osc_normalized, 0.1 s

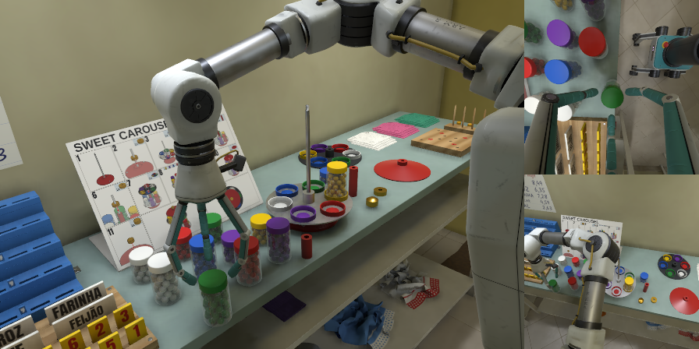R 453 157 110, 1 0 -100, -88 47 0, 61, tips 0 -37 200, 32 19 199, -32 19 199. Base. Camera -36 434 527, 70 -58 -41, -66 -75 -6

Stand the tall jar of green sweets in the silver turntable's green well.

[-0.003, -0.001, -0.032, 0.000, 0.000, 0.000, 0.38, 0.000, 0.018, 0.000, -0.008, -0.004, 0.000, 0.008, -0.003, 0.000, 0.000, 0.000, 0.000]
